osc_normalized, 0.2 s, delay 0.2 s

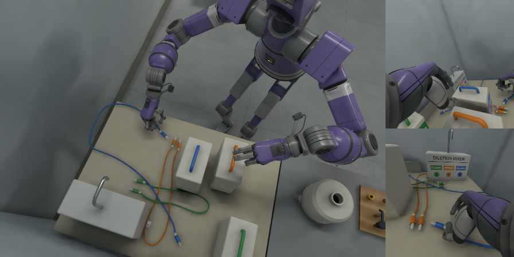R 576 -160 833, -1 48 -88, 100 2 0, 11, tips 17 28 106, 17 66 107, 6 43 75, -10 40 66. L 521 195 1096, 31 -45 -84, -82 32 -48, 30, tips 15 -24 124, 23 -70 126, 6 -70 125, -10 -40 66. Base. Camera 839 228 1840, -33 -25 -91, -69 72 5

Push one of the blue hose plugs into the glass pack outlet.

[0.000, 0.002, -0.006, 0.000, 0.000, 0.000, 0.76, 0.000, 0.000, 0.000, 0.000, 0.000, 0.000, 0.000, 0.000, 0.000, 0.000, 0.000, 0.000, 0.042, -0.111, -0.042, 0.193, -0.065, -0.093, 0.35, 0.000, 0.000, 0.000, 0.000, 0.000, 0.000, 0.000, 0.000, 0.000, 0.000, 0.000, 0.000, 0.000, 0.000, 0.000]
